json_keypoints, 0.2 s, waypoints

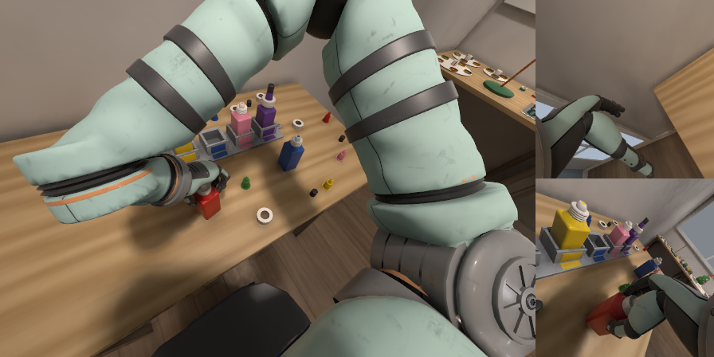R 396 -82 72, -1 0 -100, 25 -97 0, 36, tips 13 14 104, 18 63 105, 4 63 105. L 441 388 284, 0 0 -100, -95 -30 0, 81, tips 13 10 103, 18 -89 104, 3 -90 105. Base. Camera 217 -45 405, 38 -42 -83, -53 -83 17
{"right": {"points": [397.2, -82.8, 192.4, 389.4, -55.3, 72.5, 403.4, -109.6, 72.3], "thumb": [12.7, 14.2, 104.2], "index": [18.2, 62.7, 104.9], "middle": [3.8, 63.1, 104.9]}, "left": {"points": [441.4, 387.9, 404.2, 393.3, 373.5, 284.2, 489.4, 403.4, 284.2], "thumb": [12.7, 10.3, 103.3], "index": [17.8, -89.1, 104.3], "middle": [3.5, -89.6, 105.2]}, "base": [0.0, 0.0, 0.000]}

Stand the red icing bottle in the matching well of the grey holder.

{"right": {"points": [400.0, -79.1, 211.2, 394.9, -59.2, 91.2, 405.4, -99.3, 91.3], "thumb": [14.7, 34.8, 100.3], "index": [17.3, 49.9, 102.7], "middle": [3.6, 54.4, 103.9]}, "left": {"points": [441.1, 387.6, 404.6, 392.9, 373.1, 284.6, 489.1, 402.5, 284.6]}, "base": [0.0, -0.1, 0.000]}
